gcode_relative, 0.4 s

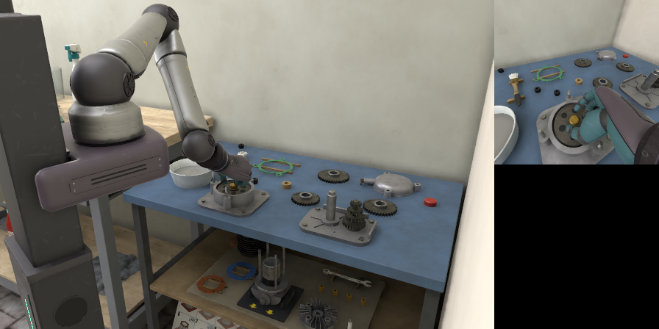R 430 69 69, 24 52 -82, 91 -42 0, 18, tips 15 23 124, 15 70 125, 7 43 74, -10 41 64, -22 40 58. Base. Camera -256 -797 572, 60 70 -38, 76 -65 -1

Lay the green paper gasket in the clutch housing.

G91 G1 X-14.1 Y6.6 Z36.3 A0.0 B0.0 C0.0 S18.2
M100 (ring) 0.0 -1.0 1.1
M100 (little) -0.3 0.0 1.4
